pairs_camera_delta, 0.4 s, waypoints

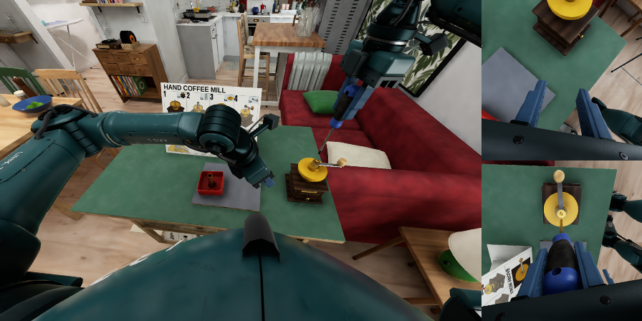R 241 -120 374, -7 67 74, 15 74 -65, 32. L 64 40 420, 47 43 77, 39 69 -62, 40. Base. Head 5 48. Camera 1394, 0 -67 -74

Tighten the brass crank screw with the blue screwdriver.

R: position x=+0 y=+3 z=+2 rotation rx=+0.3 ry=-32.3 rz=-36.4 grip=-32 | L: position x=+0 y=+0 z=+0
